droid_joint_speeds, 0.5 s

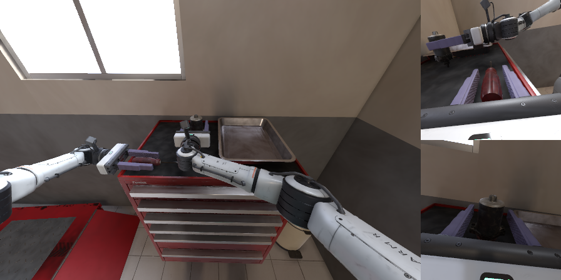R joints 70 -7 -82 59 -20 -65 -90, 739 79 95, 100 0 -5, 0 -100 0, 80. L joints 75 41 -104 33 7 97 -114, 559 234 23, 0 -100 -8, -100 0 0, 56. Torso joints 363. Camera 159 2 391, 83 2 -56, 2 -100 0

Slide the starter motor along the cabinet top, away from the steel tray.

[0.02, -0.04, 0.01, -0.14, 0.00, 0.09, 0.02, 0.37, -0.05, -0.05, 0.02, -0.09, 0.02, 0.05, -0.02, 0.56, 0.000]
